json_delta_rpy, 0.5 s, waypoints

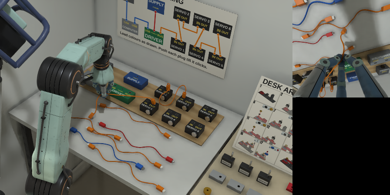R 413 122 120, 10 2 -99, 74 67 9, 0, tips 0 -5 149, 5 5 149, -7 5 149. Base. Camera -564 -673 1152, 66 40 -64, 56 -83 5

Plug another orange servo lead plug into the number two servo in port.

{"arm": {"position": {"x": 6.3, "y": -0.7, "z": 2.0}, "rotation": {"roll": 0.1, "pitch": 0.0, "yaw": -1.0}, "grip": 0.08, "thumb": {"thumb_x": 0.0, "thumb_y": 15.6, "thumb_z": -8.6}, "index": {"index_x": -19.5, "index_y": -13.4, "index_z": -14.0}, "middle": {"middle_x": 17.9, "middle_y": -11.2, "middle_z": -11.9}}}
